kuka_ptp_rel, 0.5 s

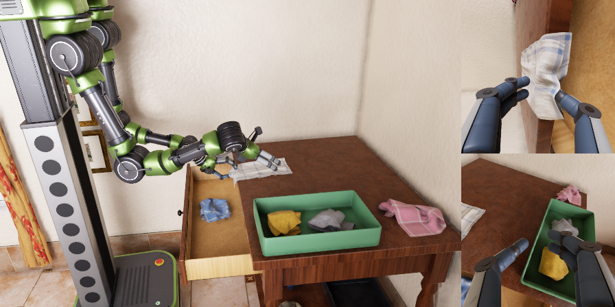R joints 18 12 102 50 -95 45, 651 -270 977, 76 9 -64, 29 -93 21, 30, tips 0 -24 146, 12 23 147, -12 23 147. L joints -18 -8 86 -7 -47 12, 563 93 771, 94 -15 -31, -31 6 -95, 27, tips 0 23 146, 12 -21 146, -12 -22 146. Torso joints 651. Base. Camera 372 -1309 1542, 12 89 -43, 99 -16 -5

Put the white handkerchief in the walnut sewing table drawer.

R: GRIP(30.1)
L: PTP_REL {A1 -1.15, A2 0.06, A3 0.19, A4 -1.66, A5 -0.56, A6 4.05}
L: GRIP(22.6)
L: SET_thumb({thumb_x 0.0, thumb_y -3.3, thumb_z -0.3})
L: SET_index({index_x 0.0, index_y 2.2, index_z 0.0})
L: SET_middle({middle_x 0.0, middle_y 1.3, middle_z 0.1})
